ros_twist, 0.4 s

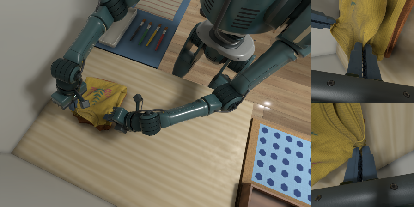R 683 -242 96, 34 -11 -93, 93 22 31, 3. L 618 -107 90, 36 -76 -54, -18 51 -84, 4. Base. Camera 631 146 684, -29 -25 -93, -68 74 1

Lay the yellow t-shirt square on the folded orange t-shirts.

right_twist: {linear: {x: 0.007, y: 0.004, z: -0.018}, angular: {x: 0.02, y: -0.04, z: 0.00}}
right_gripper: {position: 0.002}
left_twist: {linear: {x: -0.002, y: 0.000, z: -0.019}, angular: {x: -0.04, y: 0.06, z: 0.02}}
left_gripper: {position: 0.005}
cmd_vel: {linear: {x: 0.000, y: 0.000}, angular: {z: 0.000}}
